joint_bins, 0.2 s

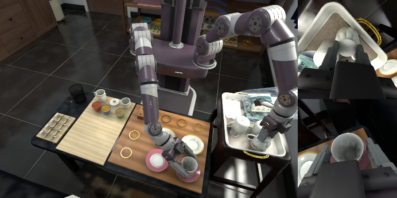R joints -26 76 12 41 -102 -40 69, 589 228 80, 17 78 -60, 98 -21 1, 82. L joints 43 34 16 87 0 38 -2, 402 507 166, 7 6 -100, 65 -76 0, 41. Torso joints 368. Base. Camera 937 179 822, -64 -23 -73, -33 94 -1

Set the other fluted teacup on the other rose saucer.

132 105 139 146 135 126 120 222 127 116 124 133 133 139 126 83 128 128 128 128
